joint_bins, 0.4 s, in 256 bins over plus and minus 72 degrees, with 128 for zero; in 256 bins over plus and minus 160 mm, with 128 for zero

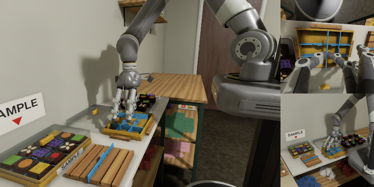R joints 27 31 36 122 -31 42 -79, 487 64 72, -6 10 -99, -1 99 10, 0, tips 0 -11 175, 30 99 175, 0 8 177, -30 100 175. Torso joints 706. Camera 241 657 336, 31 -91 -28, -95 -32 0

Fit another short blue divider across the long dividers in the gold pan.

126 130 126 128 126 126 131 1 128 128 128 128 128 128 128 128 128 128 128 128 128
